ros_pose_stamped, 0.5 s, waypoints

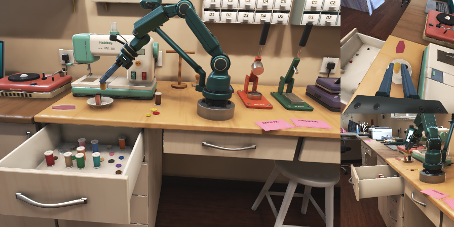R 316 -330 289, 61 -34 -71, -49 -87 -1, 20. Camera 733 558 532, -61 -70 -37, -76 65 3
pose: {position: {x: 0.3155, y: -0.3299, z: 0.2890}, orientation: {x: 0.894, y: -0.236, z: 0.368, w: 0.094}}
gripper: {position: 0.0203}

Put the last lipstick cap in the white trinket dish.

pose: {position: {x: 0.3068, y: -0.3406, z: 0.2775}, orientation: {x: 0.886, y: -0.258, z: 0.369, w: 0.111}}
gripper: {position: 0.0173}
